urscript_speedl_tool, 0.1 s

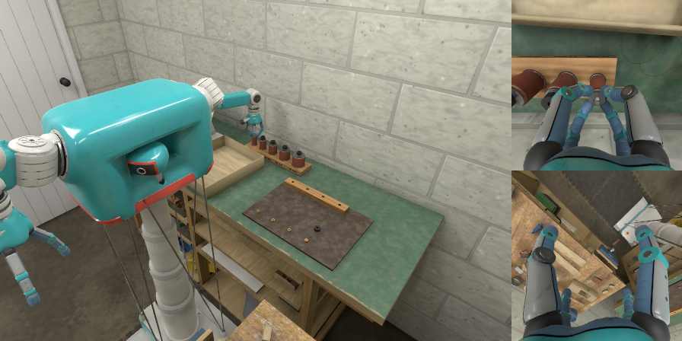R -408 446 336, -5 100 -8, 68 9 73, 126, tips 0 -73 123, 72 0 123, 0 72 123, -72 0 123. L -15 807 1484, 1 100 0, -100 1 -5, 19, tips 0 16 123, 15 0 123, 0 -16 122, -17 0 122. Base. Camera 901, -1 58 82, 100 1 0

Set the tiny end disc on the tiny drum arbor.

speedl(in_tool([0.000, 0.000, 0.000, 0.00, 0.00, 0.00]), a=5) # right
rq_move(0) # right
set_thumb([0.000, 0.000, 0.000]) # right
set_index([0.000, 0.000, 0.000]) # right
set_middle([0.000, 0.000, 0.000]) # right
set_ring([0.000, 0.000, 0.000]) # right
speedl(in_tool([0.000, 0.000, 0.000, 0.00, 0.00, 0.00]), a=5) # left
rq_move(246) # left
set_thumb([0.000, 0.020, 0.010]) # left
set_index([0.040, -0.010, 0.020]) # left
set_middle([0.010, -0.040, 0.009]) # left
set_ring([-0.050, -0.010, 0.020]) # left
set_base([0.000, 0.000, 0.00])
